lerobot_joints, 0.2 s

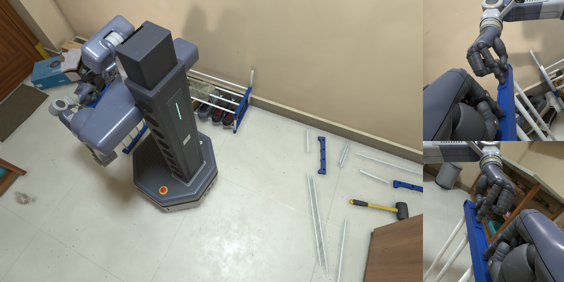R joints 48 34 -47 99 86 -86 -49, 443 -94 572, 4 47 -88, 25 85 46, 0, tips 21 44 80, 19 48 125, 6 44 74, -10 40 67, -22 38 60. L joints 12 24 -17 102 66 -90 -45, 436 3 572, 5 -47 -88, -25 85 -46, 0, tips 21 -44 81, 20 -48 125, 7 -43 74, -10 -40 66, -23 -39 60. Torso joints 170. Base. Camera -592 334 1586, 31 -37 -88, -82 -56 -5
{"right_j1.pos": 48.4, "right_j2.pos": 34.4, "right_j3.pos": -47.3, "right_j4.pos": 98.5, "right_j5.pos": 86.5, "right_j6.pos": -86.5, "right_j7.pos": -49.0, "right_grip.pos": 0, "right_thumb_x.pos": 21.4, "right_thumb_y.pos": 43.7, "right_thumb_z.pos": 80.3, "right_index_x.pos": 18.9, "right_index_y.pos": 48.0, "right_index_z.pos": 124.7, "right_middle_x.pos": 5.9, "right_middle_y.pos": 43.9, "right_middle_z.pos": 74.5, "right_ring_x.pos": -9.8, "right_ring_y.pos": 39.9, "right_ring_z.pos": 66.6, "right_little_x.pos": -22.1, "right_little_y.pos": 38.3, "right_little_z.pos": 59.8, "left_j1.pos": 11.6, "left_j2.pos": 24.4, "left_j3.pos": -16.5, "left_j4.pos": 102.4, "left_j5.pos": 66.2, "left_j6.pos": -89.5, "left_j7.pos": -44.8, "left_grip.pos": 0, "left_thumb_x.pos": 20.8, "left_thumb_y.pos": -44.0, "left_thumb_z.pos": 80.6, "left_index_x.pos": 19.6, "left_index_y.pos": -47.5, "left_index_z.pos": 124.6, "left_middle_x.pos": 6.6, "left_middle_y.pos": -43.4, "left_middle_z.pos": 74.5, "left_ring_x.pos": -9.8, "left_ring_y.pos": -39.9, "left_ring_z.pos": 65.9, "left_little_x.pos": -22.5, "left_little_y.pos": -38.6, "left_little_z.pos": 59.7, "t1.pos": 169.9, "forward.pos": 0.0, "left.pos": 0.0, "turn_left.pos": 0.0}

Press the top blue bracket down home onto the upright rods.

{"right_j1.pos": 48.0, "right_j2.pos": 35.9, "right_j3.pos": -48.5, "right_j4.pos": 98.3, "right_j5.pos": 86.3, "right_j6.pos": -85.9, "right_j7.pos": -47.7, "right_grip.pos": 0, "right_thumb_x.pos": 21.8, "right_thumb_y.pos": 44.0, "right_thumb_z.pos": 80.3, "right_index_x.pos": 19.8, "right_index_y.pos": 33.6, "right_index_z.pos": 118.4, "right_middle_x.pos": 5.9, "right_middle_y.pos": 43.9, "right_middle_z.pos": 74.4, "right_ring_x.pos": -9.6, "right_ring_y.pos": 39.6, "right_ring_z.pos": 66.6, "right_little_x.pos": -22.1, "right_little_y.pos": 38.3, "right_little_z.pos": 59.7, "left_j1.pos": 10.9, "left_j2.pos": 25.4, "left_j3.pos": -17.0, "left_j4.pos": 102.0, "left_j5.pos": 65.2, "left_j6.pos": -90.0, "left_j7.pos": -43.5, "left_grip.pos": 0, "left_thumb_x.pos": 21.3, "left_thumb_y.pos": -44.2, "left_thumb_z.pos": 81.3, "left_index_x.pos": 19.6, "left_index_y.pos": -33.5, "left_index_z.pos": 118.6, "left_middle_x.pos": 6.6, "left_middle_y.pos": -43.4, "left_middle_z.pos": 74.4, "left_ring_x.pos": -9.8, "left_ring_y.pos": -39.9, "left_ring_z.pos": 66.6, "left_little_x.pos": -22.2, "left_little_y.pos": -38.6, "left_little_z.pos": 59.9, "t1.pos": 168.4, "forward.pos": 0.1, "left.pos": 0.0, "turn_left.pos": 0.0}
